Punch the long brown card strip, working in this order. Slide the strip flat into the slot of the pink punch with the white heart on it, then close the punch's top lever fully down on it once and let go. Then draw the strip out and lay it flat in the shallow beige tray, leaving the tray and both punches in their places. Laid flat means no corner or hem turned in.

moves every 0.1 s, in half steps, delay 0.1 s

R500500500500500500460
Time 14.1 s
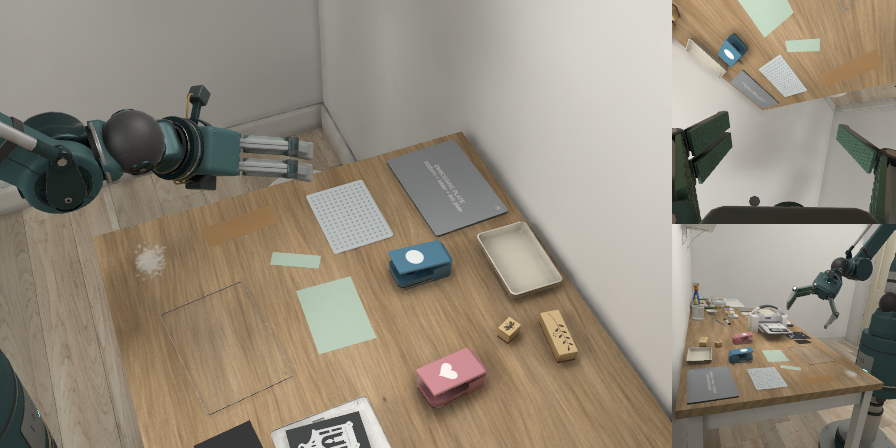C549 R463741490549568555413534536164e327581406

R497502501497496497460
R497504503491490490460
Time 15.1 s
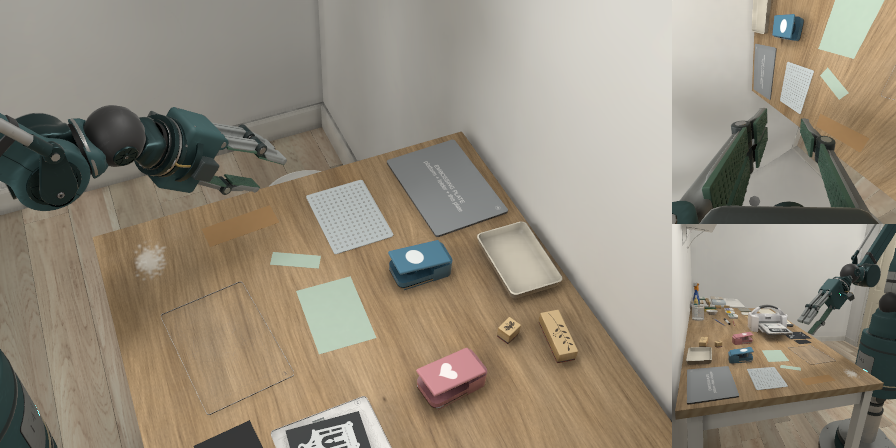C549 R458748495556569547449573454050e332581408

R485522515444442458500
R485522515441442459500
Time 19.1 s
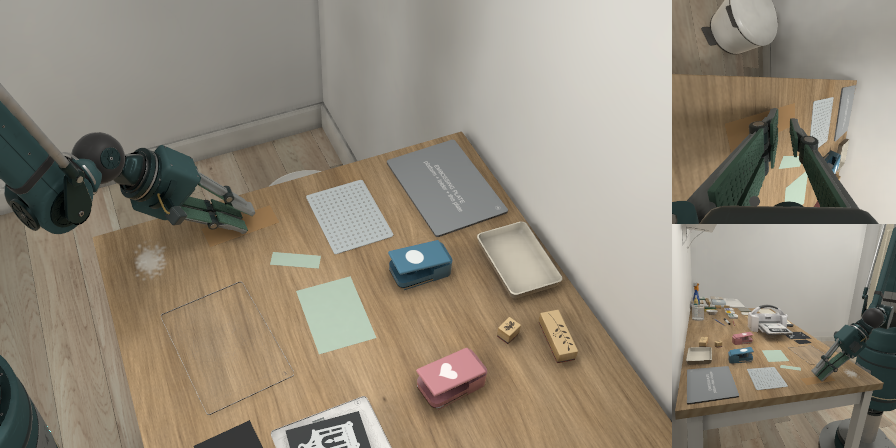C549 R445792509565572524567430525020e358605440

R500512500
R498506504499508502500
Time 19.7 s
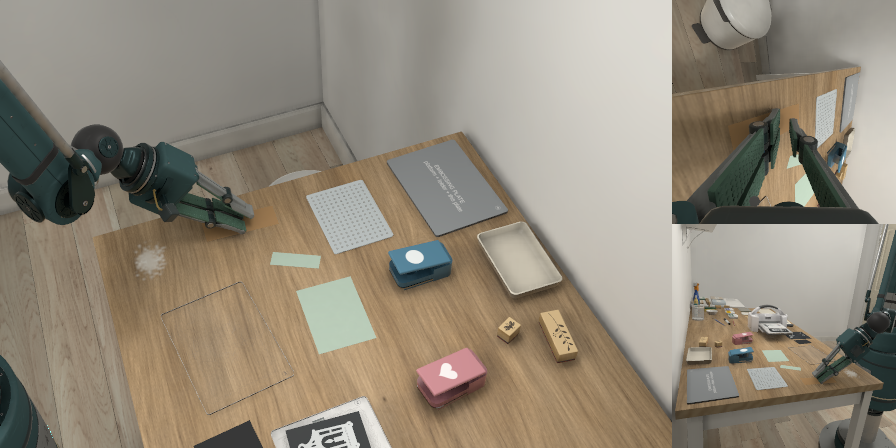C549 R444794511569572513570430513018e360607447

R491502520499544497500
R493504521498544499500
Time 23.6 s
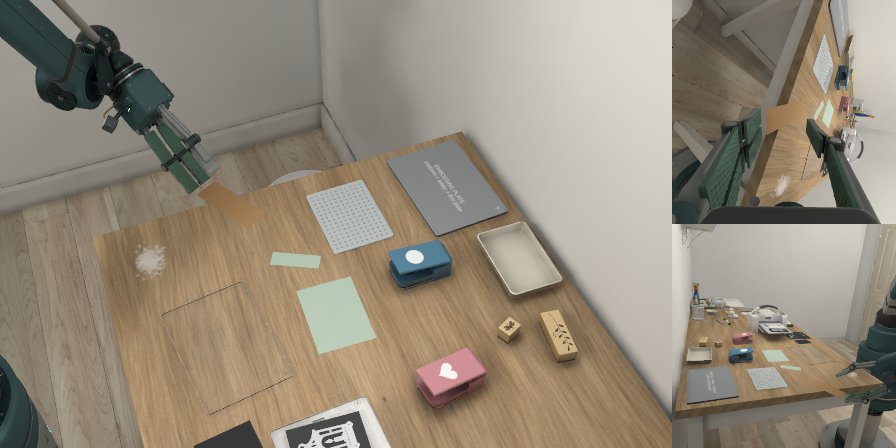C549 R425790535561562450547421461077e356623486

R514516488
R513514490
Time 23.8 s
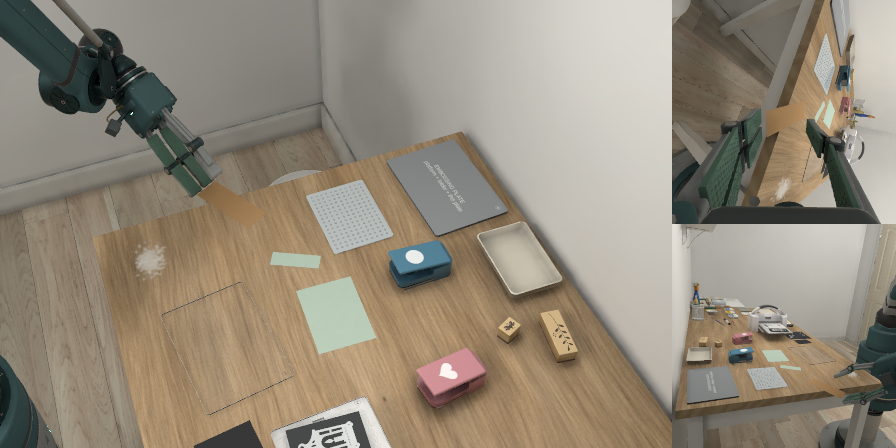C549 R427791534561561450547421461077e357624487

R509508495
R505504498
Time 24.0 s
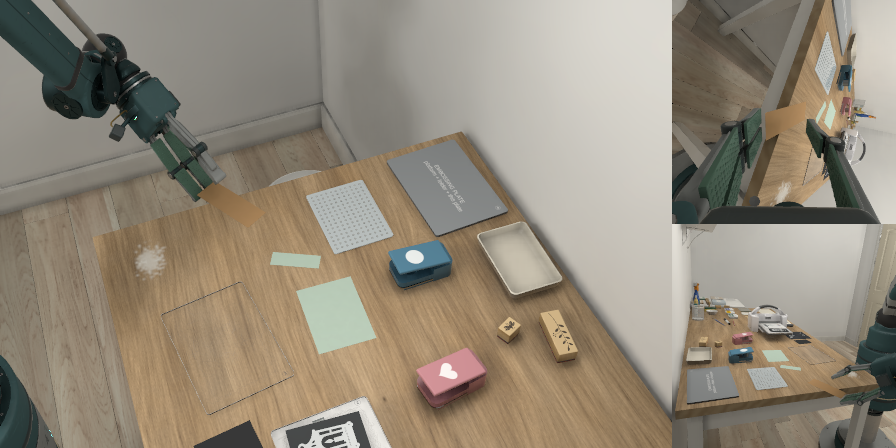C549 R428793533561561450547421461077e358625488

hold
hold
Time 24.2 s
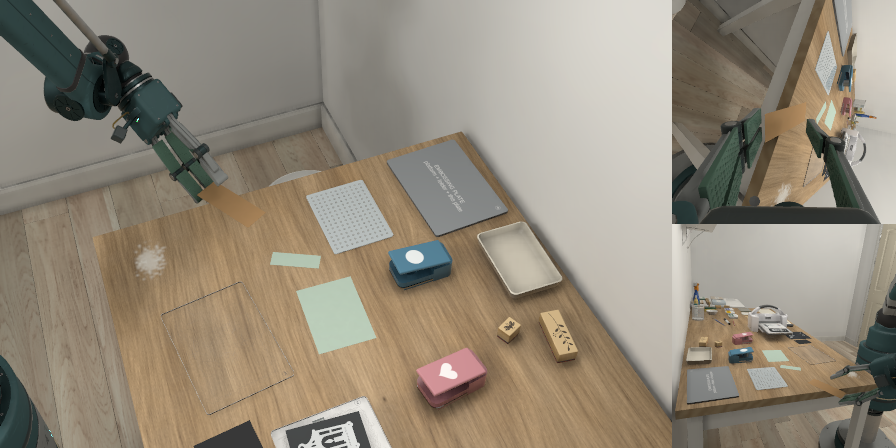C549 R429793533561562450547421461077e358625488

hold
R500500500500500500460
R500500500500500500460
R500500500500500500460
hold
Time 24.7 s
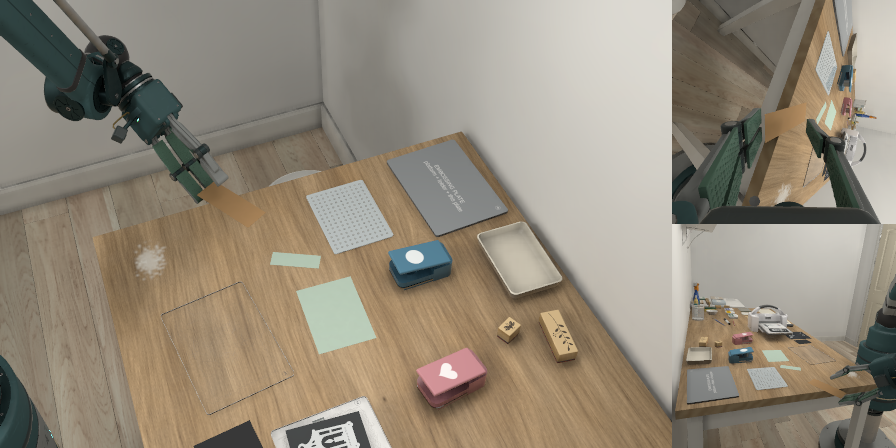C549 R429793533561562450547421461076e358625488

R500500500500500500460
R500500500500500500460
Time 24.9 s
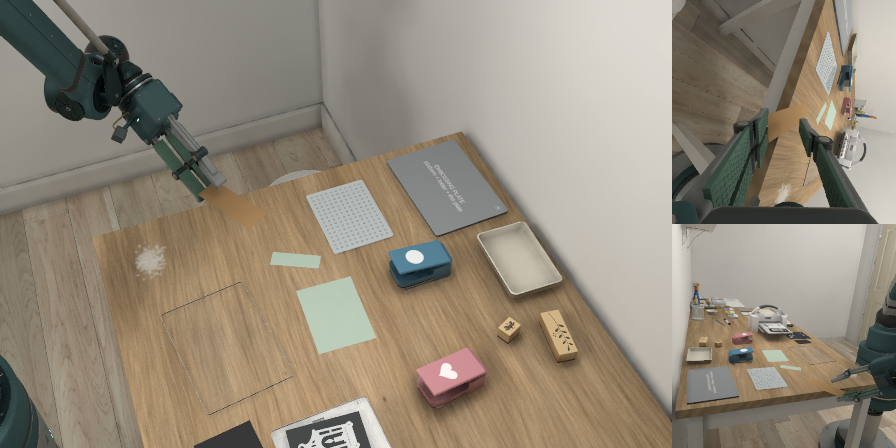C549 R429793533561562450547421461042e358625488

R500500500500500500463
hold
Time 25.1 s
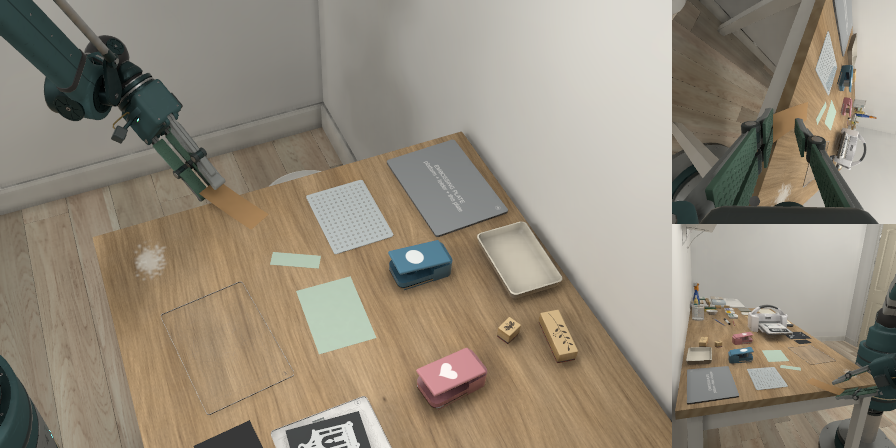C549 R429793533561562450547421461037e358625488

hold
hold
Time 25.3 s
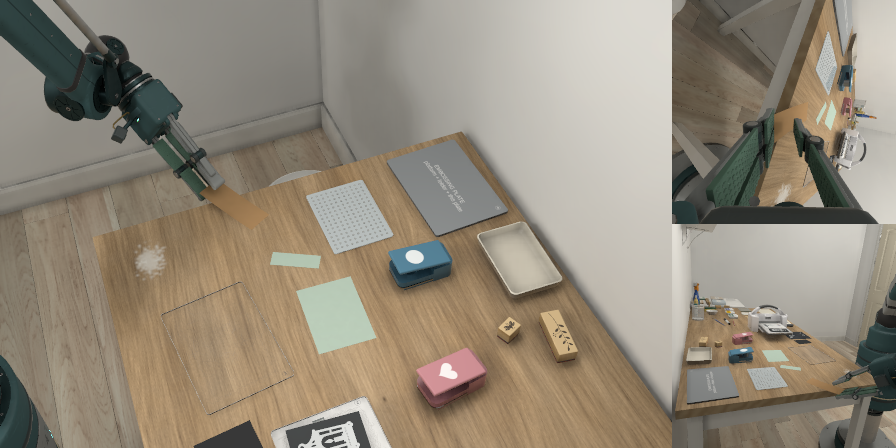C549 R429793533561562450547421461024e358625488

hold
hold
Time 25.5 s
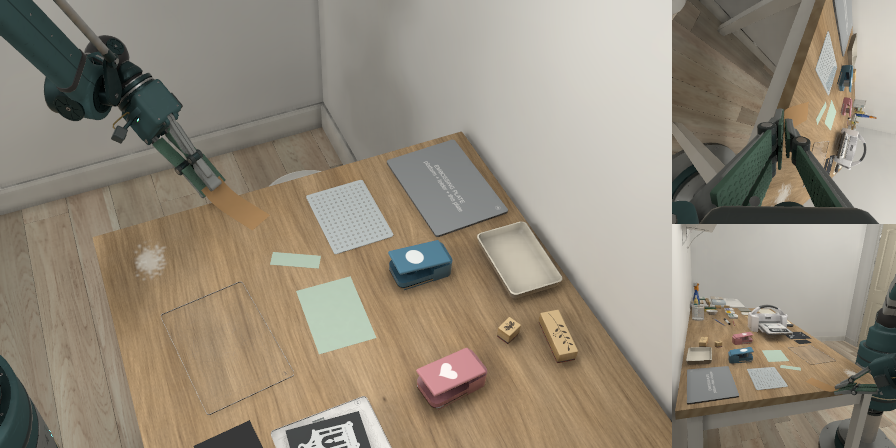C549 R429793533561562450547421461001e358625488

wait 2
R503488497
R509470493498500499500
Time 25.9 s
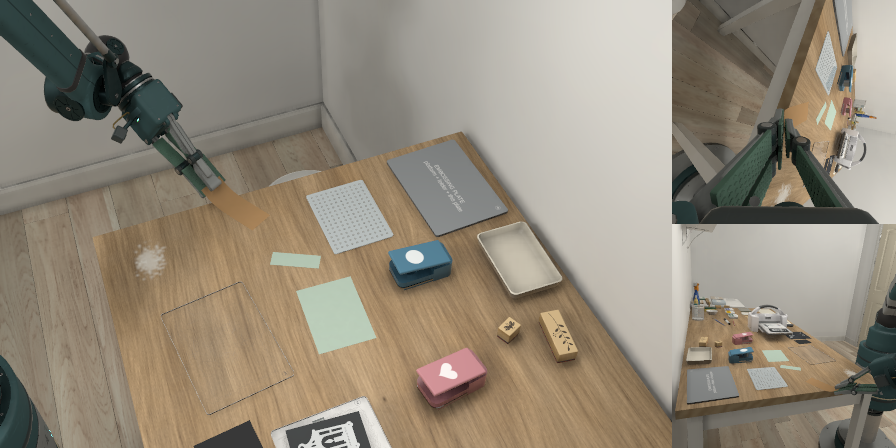C549 R429793533561562450547421461001e358625488

R518448484497500497500
R528432475494500493500
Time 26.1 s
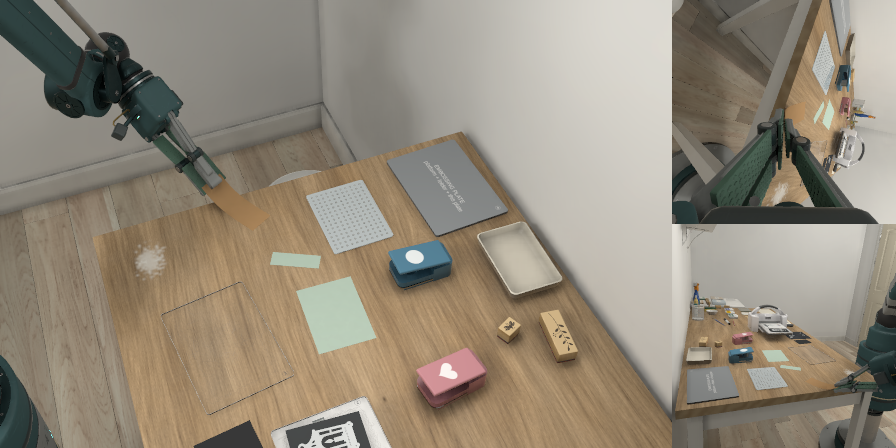C549 R430790532560561449547421461001e358623485

R540434463495502491500
R551444452495506491500
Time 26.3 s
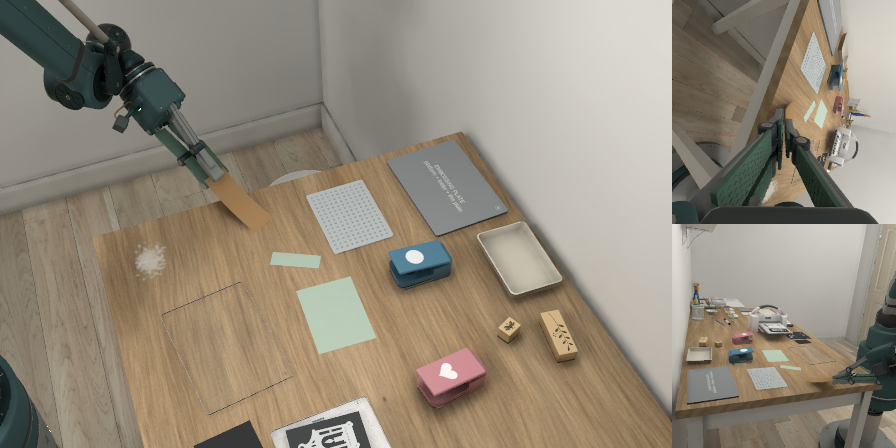C549 R433783530561560448546420462001e358620479

R562458442494508493500
R568470433495510496500
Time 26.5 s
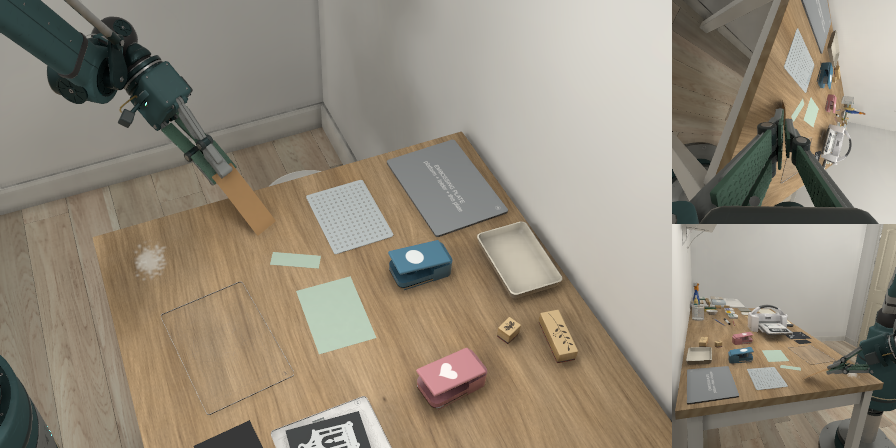C549 R438777525561559446544419461001e358617473

R569476430498510495500
R569480430498508495500
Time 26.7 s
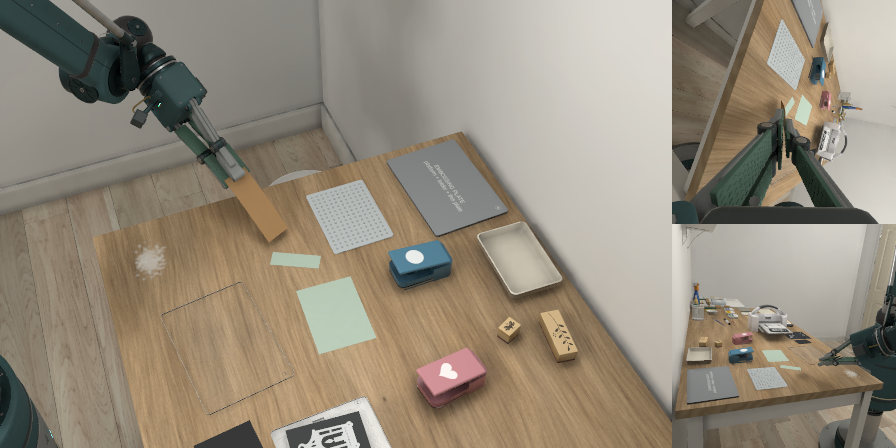C549 R445773517558558443542418461001e361615469

R571484431496506494500
R572484429497506497500
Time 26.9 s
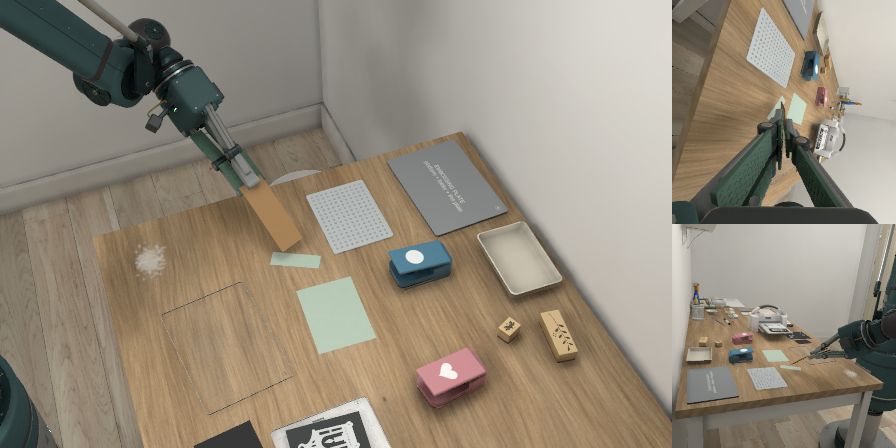C549 R453771510557557441540418459001e364614465

R572484429497508497500
R570486428497508497500
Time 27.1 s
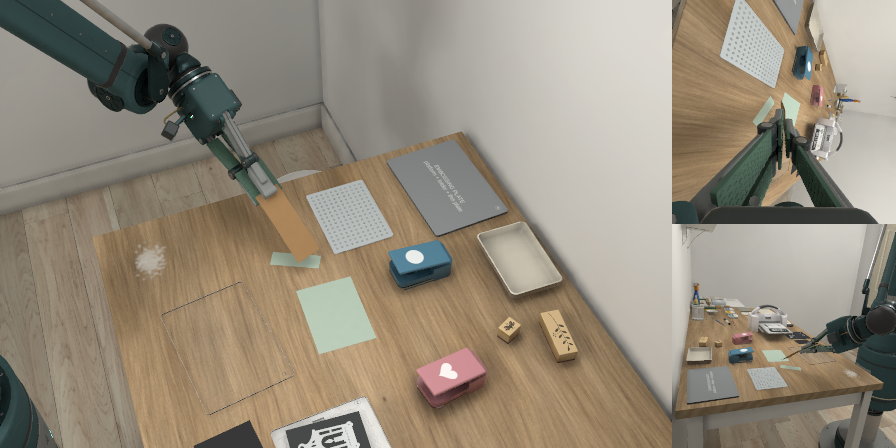C549 R461769502555557439538418459001e367613461

R571488431498506495500
R571490431498506495500
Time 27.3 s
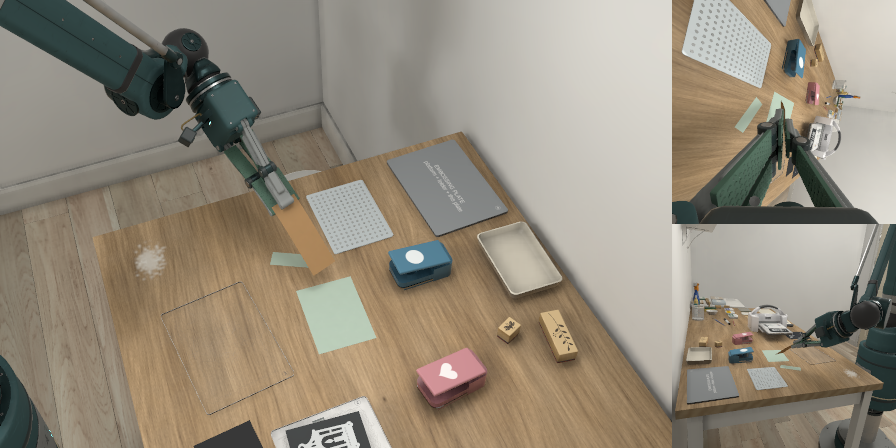C549 R469768494553556436537417457001e369613458

R573494431497508497500
R576498430497508497500
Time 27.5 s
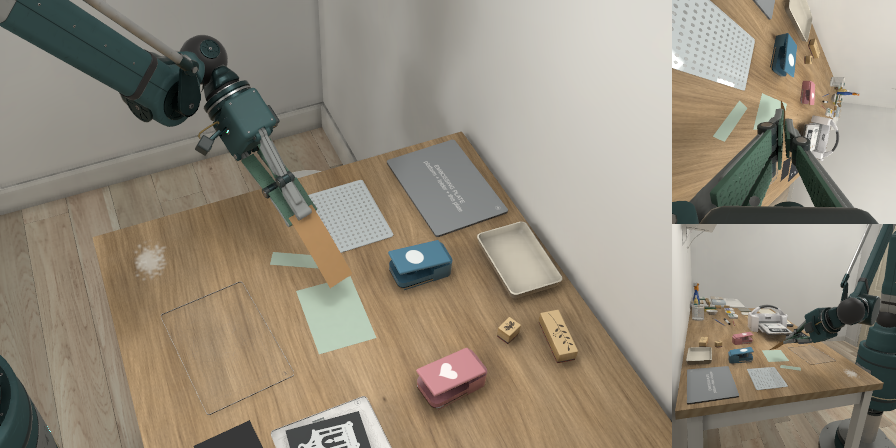C549 R477766487551556435535417457001e372613455

R576502430497508497500
R573502431497508497500
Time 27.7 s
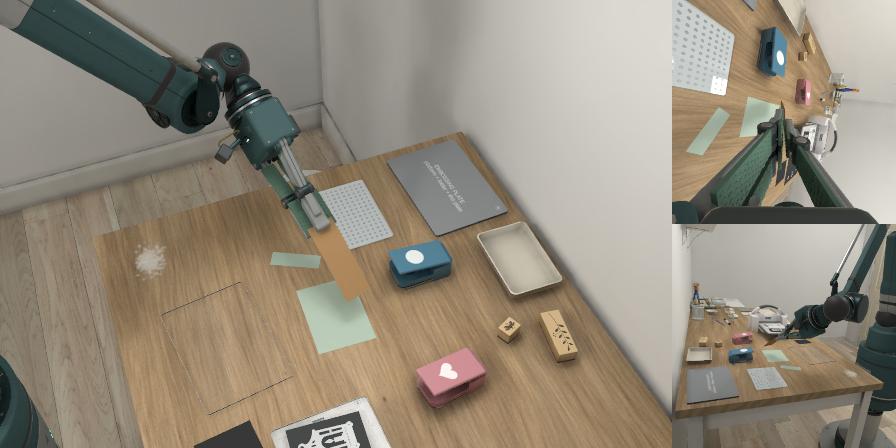C549 R485766479549555433533417456001e376613453

R572502433497506497500
R572504435497506497500
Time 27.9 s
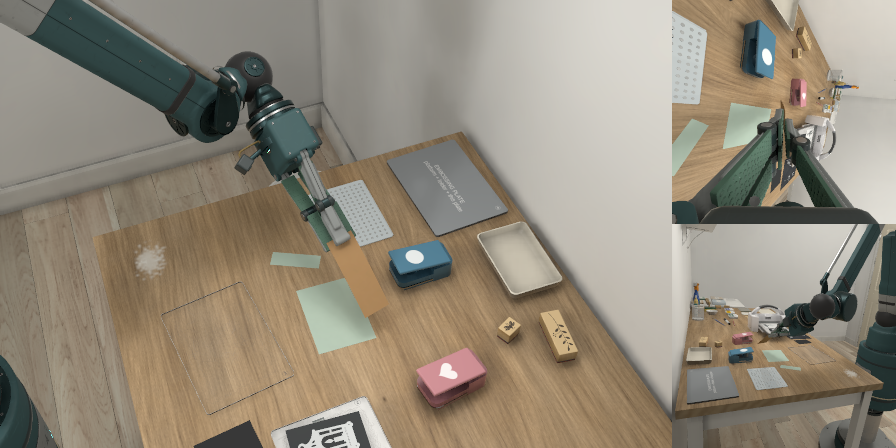C549 R494766471547555430531416455001e381614452

R561510439497506497500
R552516446499504497500
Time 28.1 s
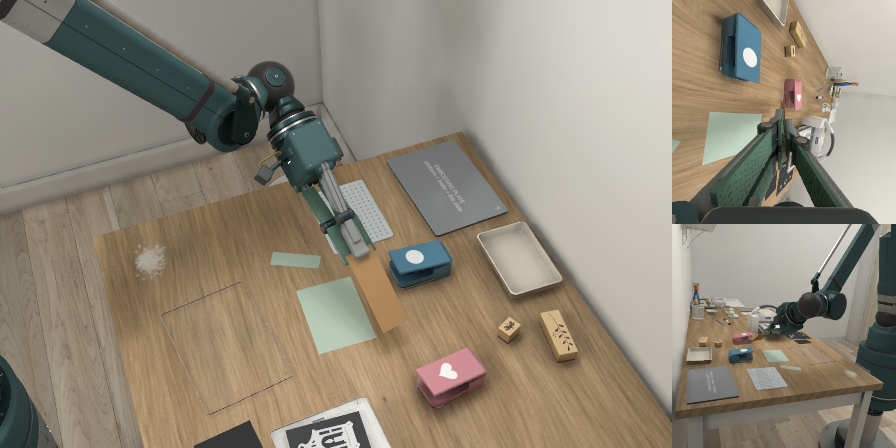C549 R501767464545554429530416455001e386615451

R539520456499502497500
R527524464499502497500
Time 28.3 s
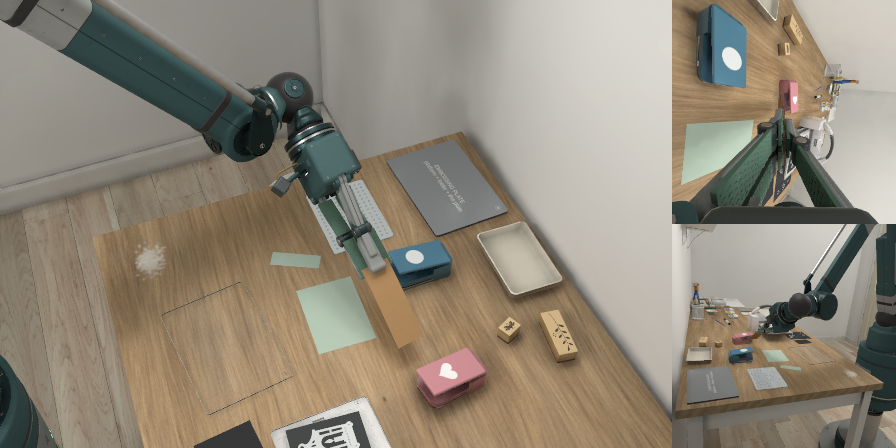C549 R507768458543554428528416455001e390617450

R517520477
R510514487
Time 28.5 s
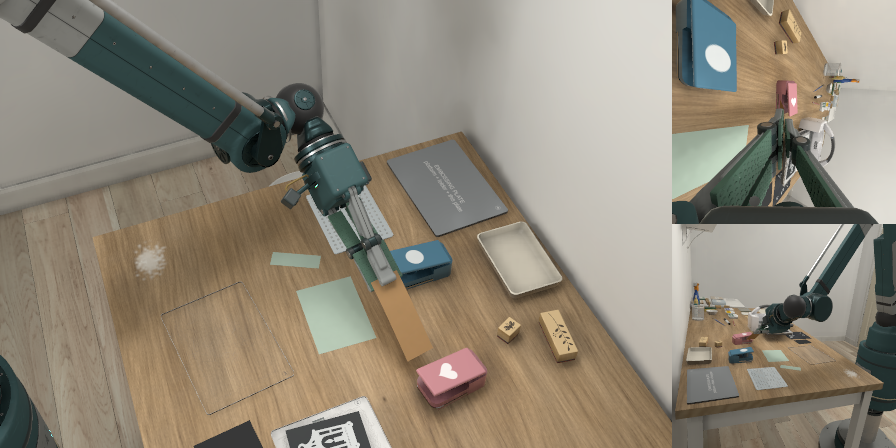C549 R510771454543553427527415455001e393618450

R502506494
hold
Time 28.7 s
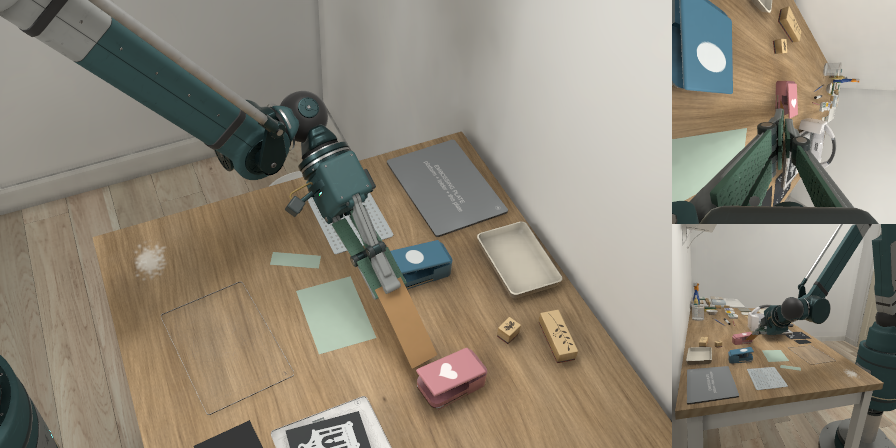C549 R512772452543553427527415455001e395619450

hold
hold
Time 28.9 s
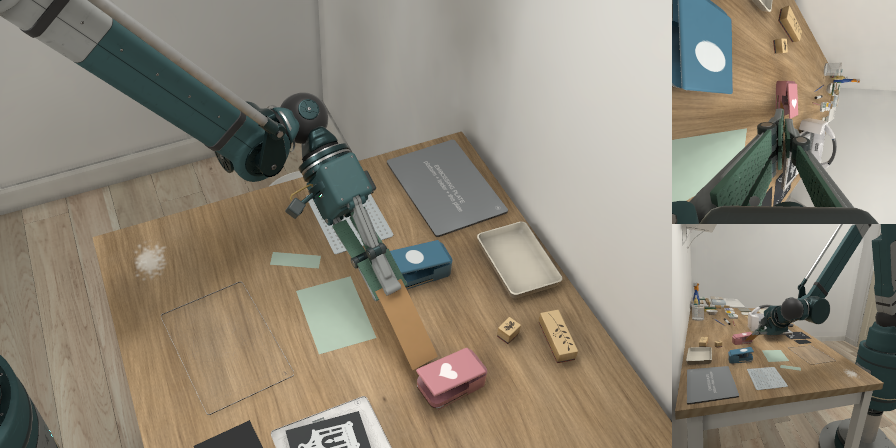C549 R512773452543553427527415455001e395619450

hold
R503506497
R507512494
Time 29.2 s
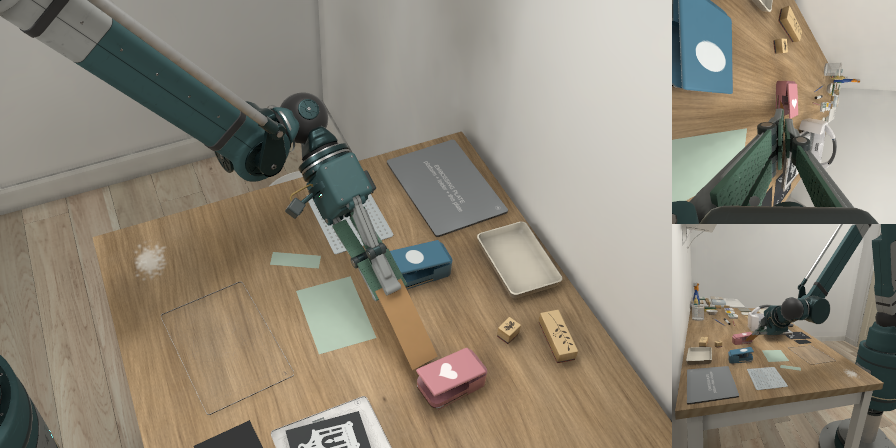C549 R512773452543553427527415455001e395619450

R508514491
R509514489
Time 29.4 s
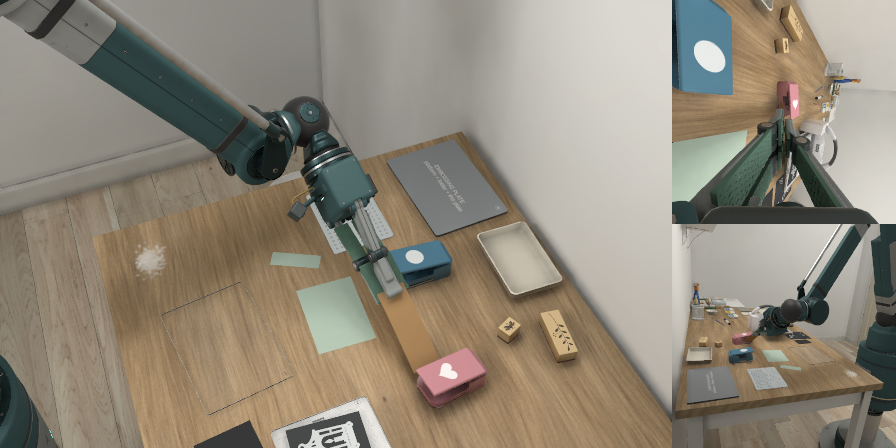C549 R512774451543553427527415455001e396620451

R508512491
R505510493502500501500
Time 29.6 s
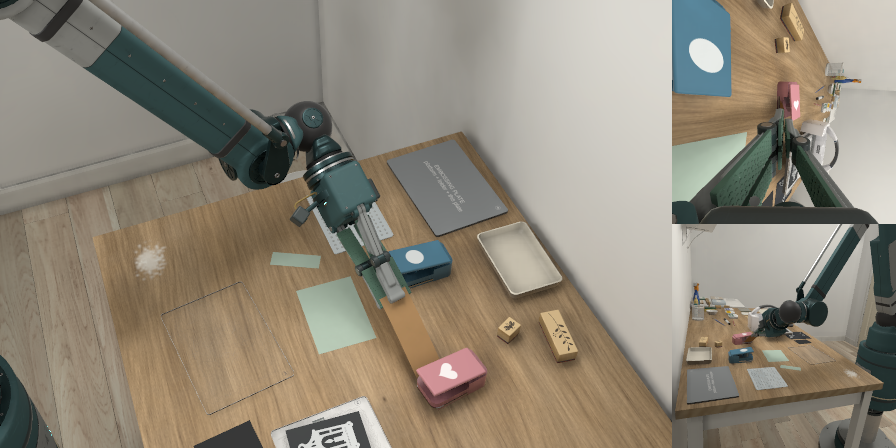C549 R514776450543553427527415455001e398621451

R501512498504500502500
R499518502504500502500
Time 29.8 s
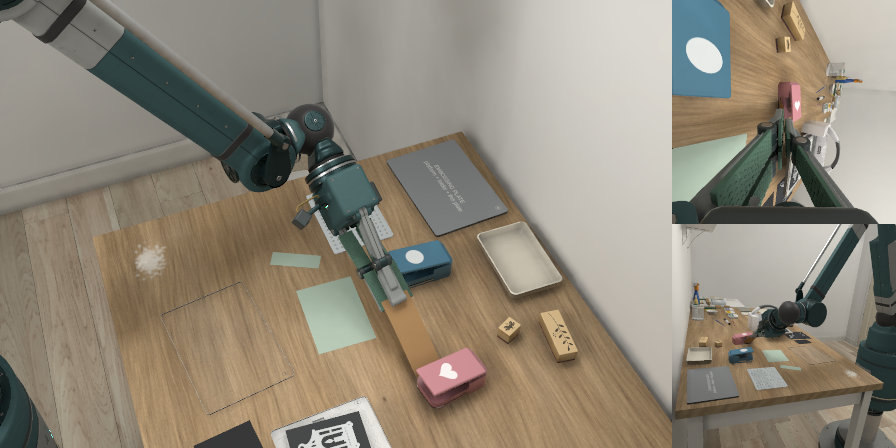C549 R514777449543553427527415454001e399621451

R496526505506500502500
R496532505509500504500
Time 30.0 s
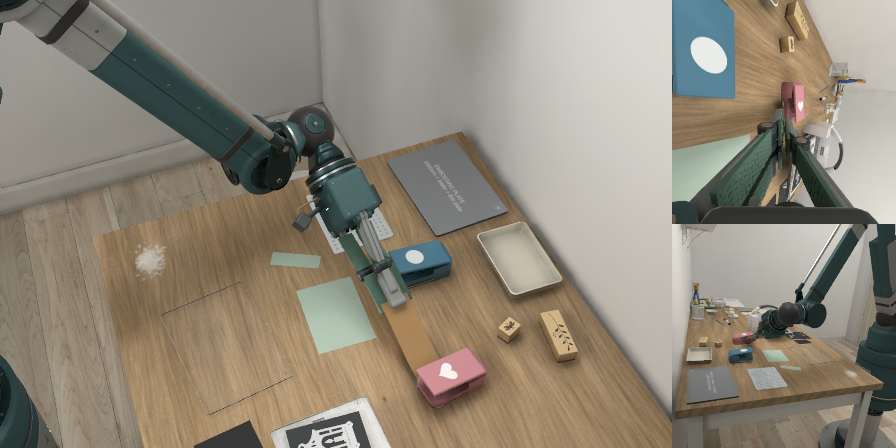C549 R514779449543555428528416453001e399622451

R499534502508500506500
R504536495508500506500
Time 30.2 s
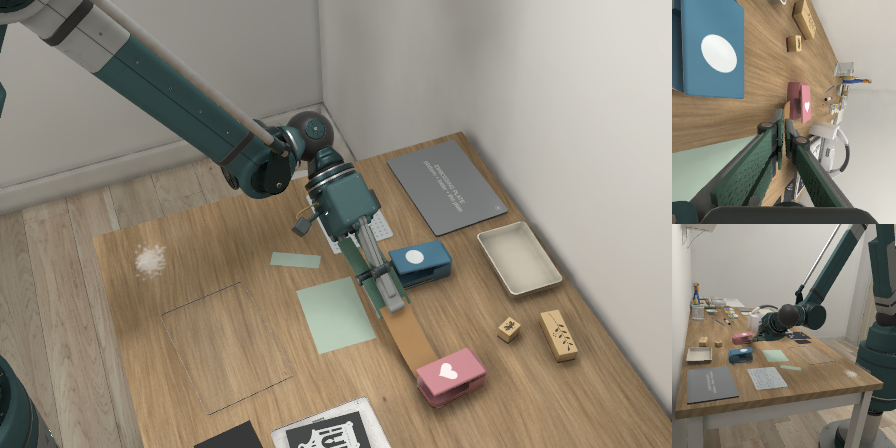C549 R513783450542557430529418451001e401622452

R510530487508500506500
R512522477
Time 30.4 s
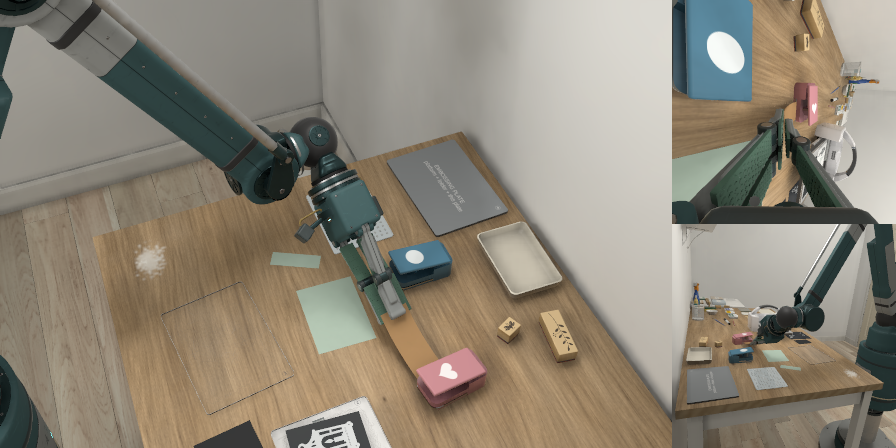C549 R514787449541559431530420449001e403624452

R515512471
R516508474
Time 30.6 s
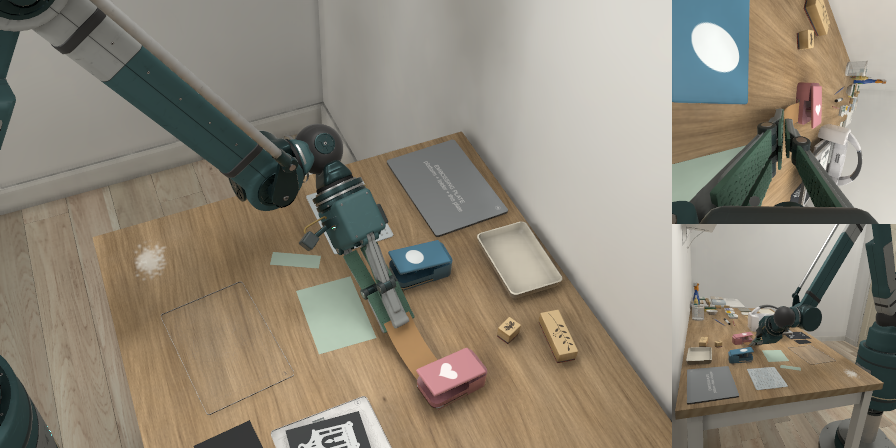C549 R516789446540561432532421448001e404624451

R515504476
R515504476
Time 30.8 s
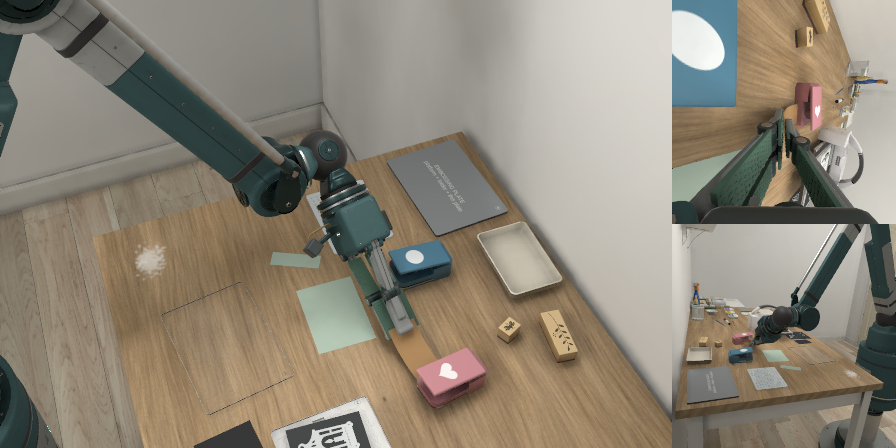C549 R517790443540561432532421447001e406624450

R512502481
R507502488
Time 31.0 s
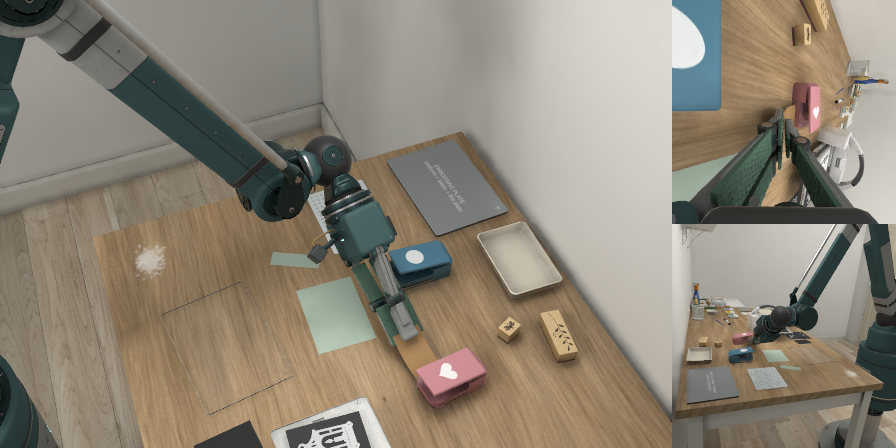C549 R519790441540562432532421447001e407625448

R503500493
hold
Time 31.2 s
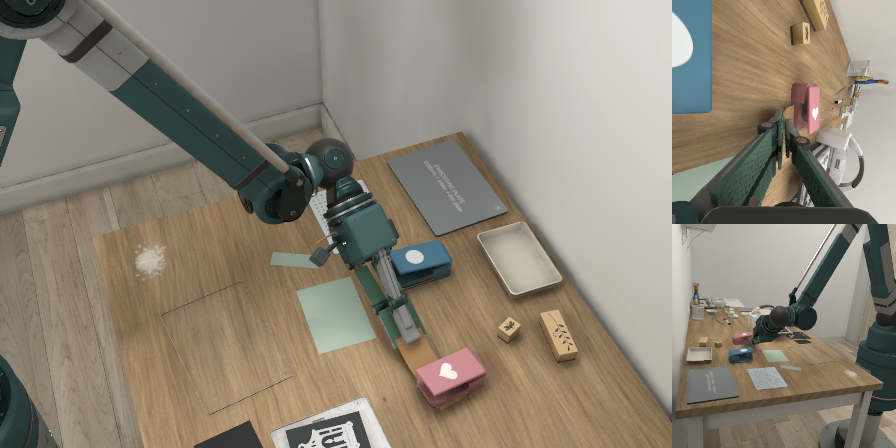C549 R520790440540561432532421447001e407625448

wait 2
R500500500500500500522
hold
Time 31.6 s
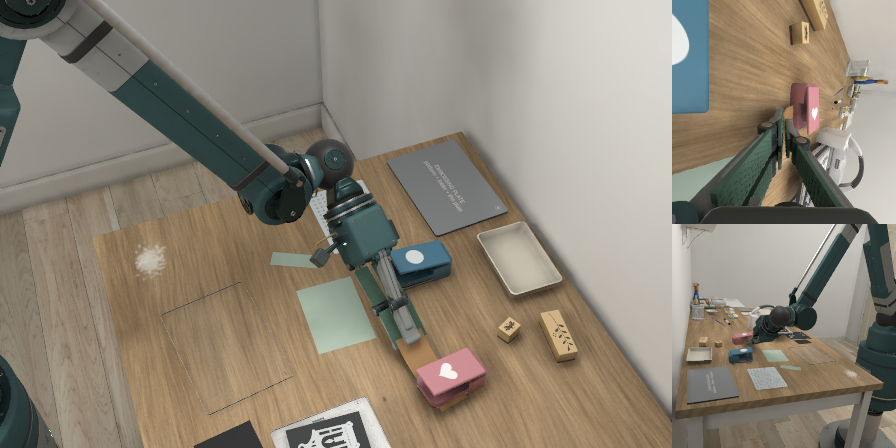C549 R520790439540561432532421448001e407625448

hold
hold
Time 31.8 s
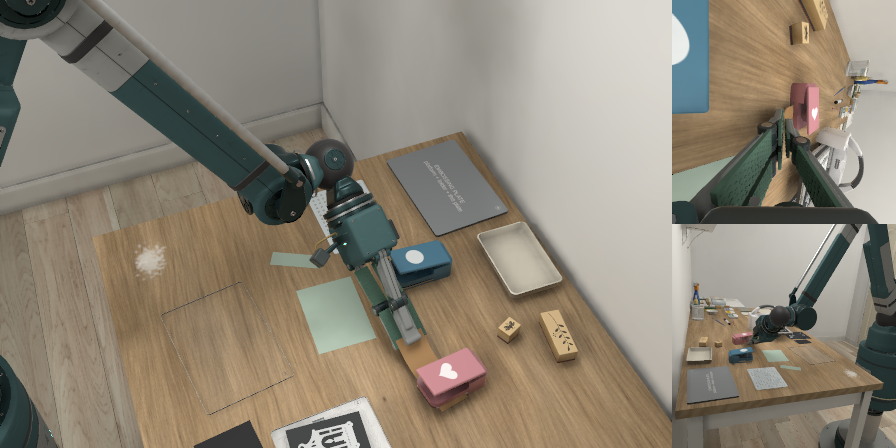C549 R520790439540561432532421448004e407625448

hold
hold
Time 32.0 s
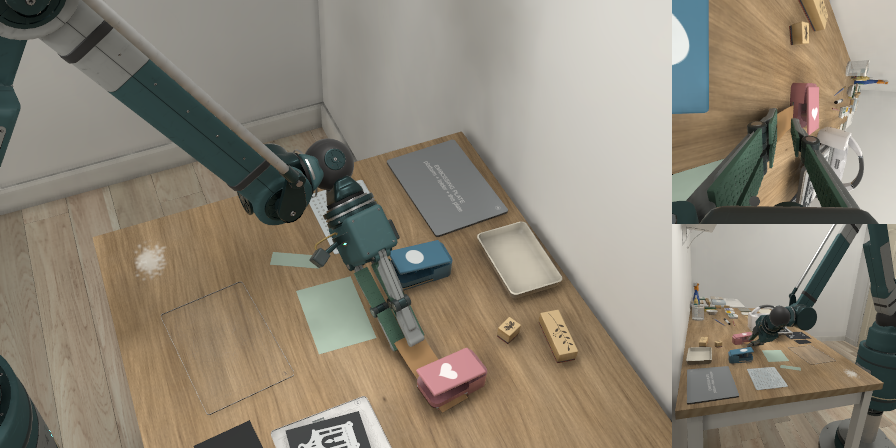C549 R520790439540561432532421448024e407625448

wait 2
R500500500507500503500
R500500500516500509500
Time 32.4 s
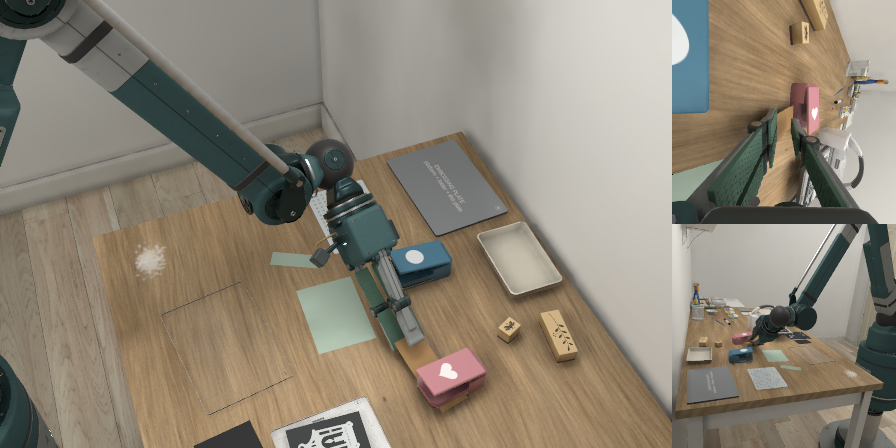C549 R520790439540561432532421448024e407625448

R501500498522500514500
R501502498526500516500
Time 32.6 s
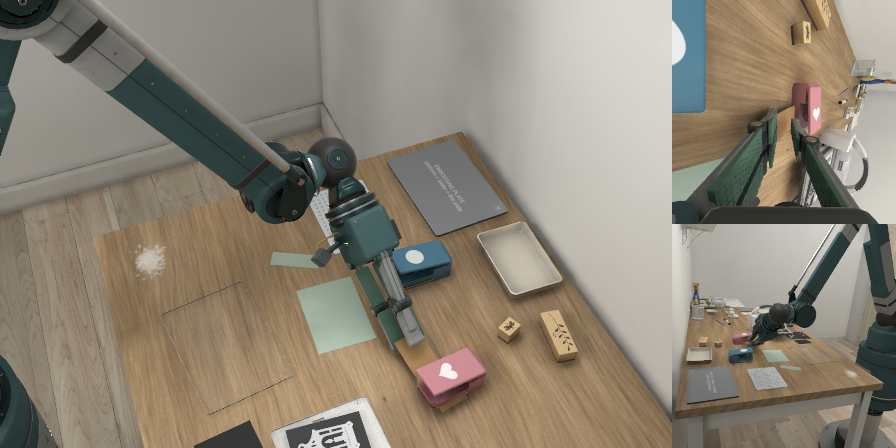C549 R520790439538566435534425443024e406623445

R502502496530498515500
R501502498530498515500
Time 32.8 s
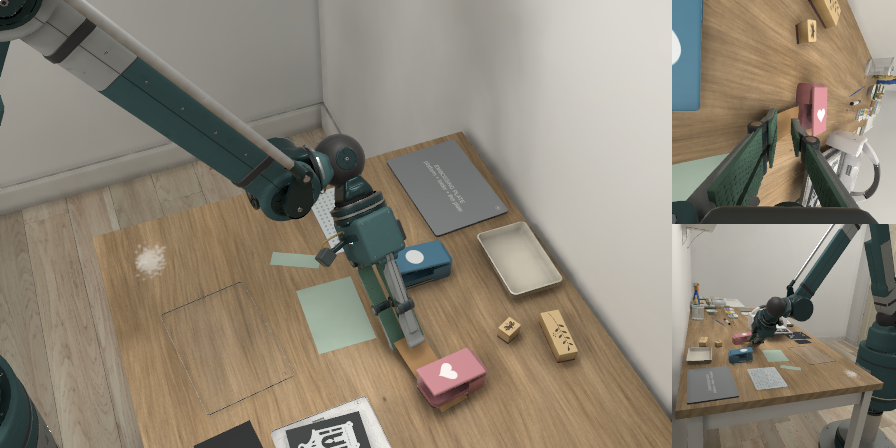C549 R520791439533574442538433437024e403621441

R502502496530500517500
R501502498528500516500
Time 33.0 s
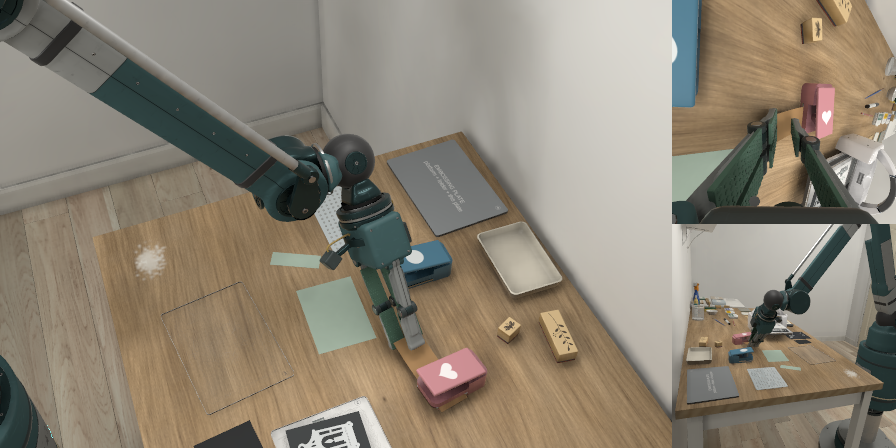C549 R520791439529582451542443430024e400618436

R500502500525498513500
R498504504520498509500
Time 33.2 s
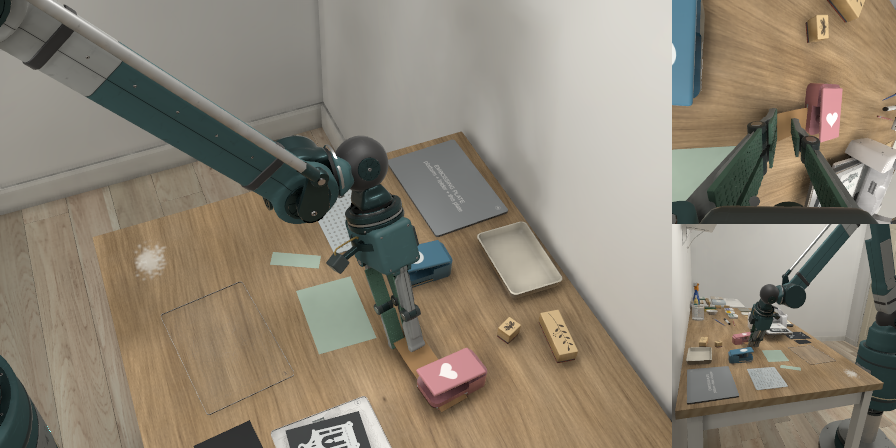C549 R520791439523588459545453424024e399617433

R493506510511500505500
R488506519
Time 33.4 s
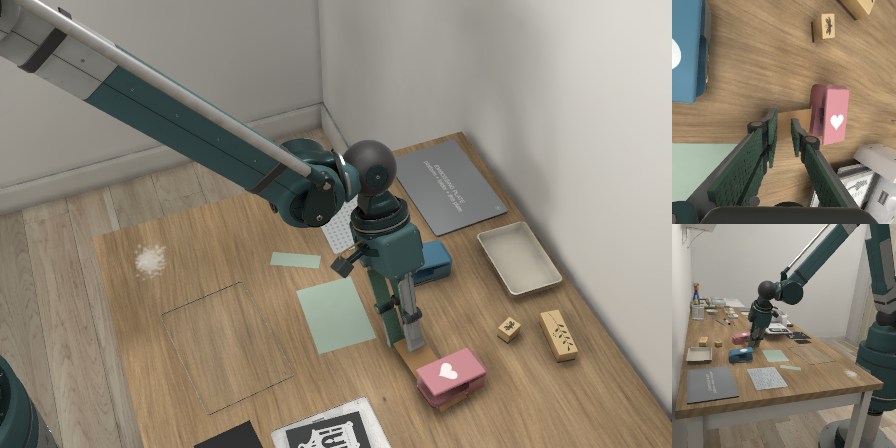C549 R520791439520592466547461421024e399616430

R485504524
R486500522
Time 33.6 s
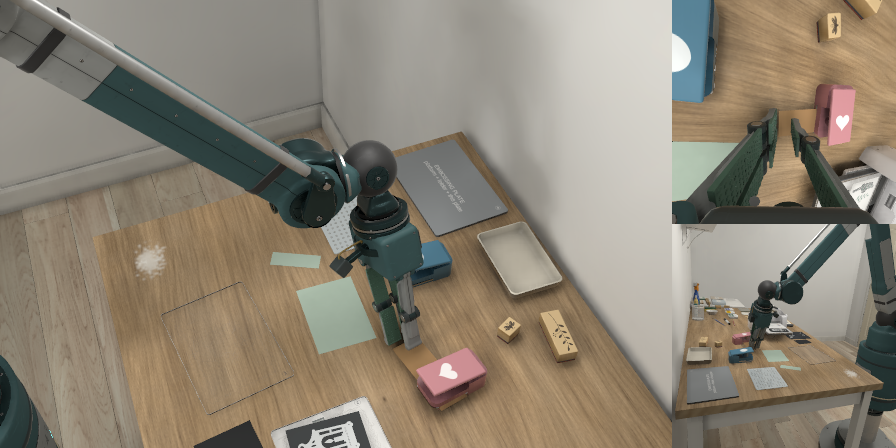C549 R519792441519593467547462420024e398616431

R493498512
hold
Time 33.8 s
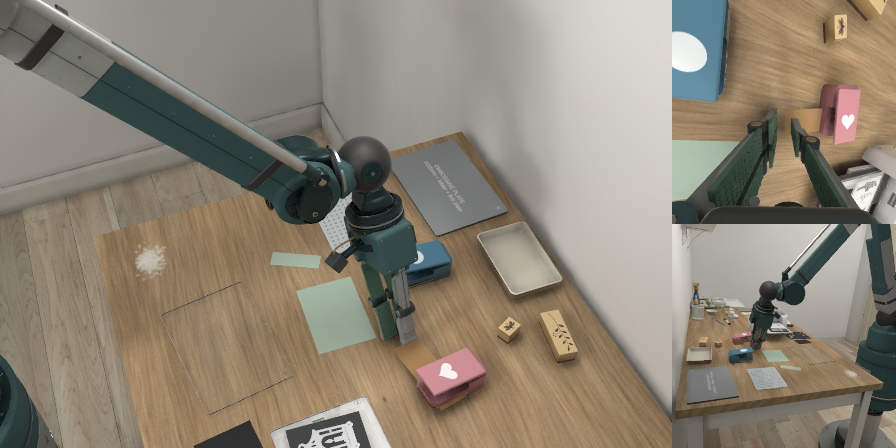C549 R517792444519592467547462421024e397616432

R500500500
hold
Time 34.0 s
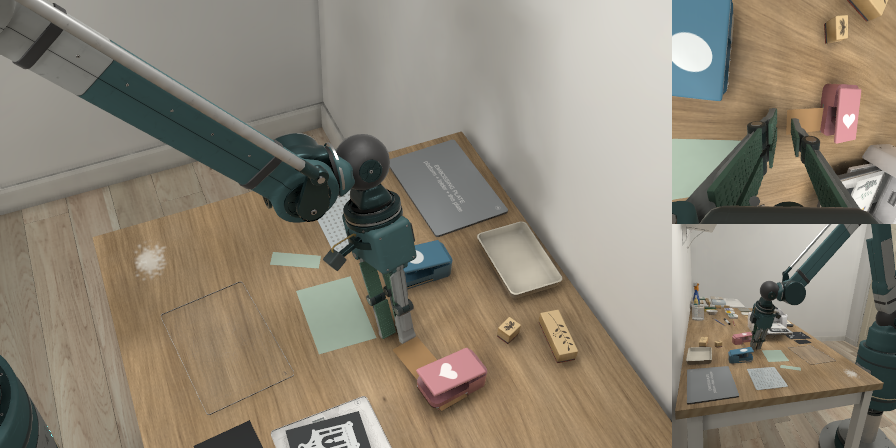C549 R517792444519593467547462421024e397616432

hold
R503490497500500500476
R505478493
